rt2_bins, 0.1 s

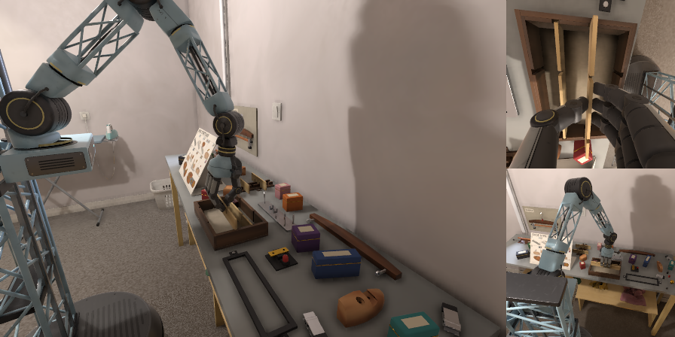R 549 -277 95, -11 8 -99, -99 7 11, 0, tips 0 -14 176, 30 9 178, 0 9 178, -30 9 178. Camera 251 -1014 463, 48 83 -30, 86 -51 -2

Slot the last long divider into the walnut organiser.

0 128 128 127 126 128 128 255 128 128 128 128 128 128 128 128 128 128 128 128
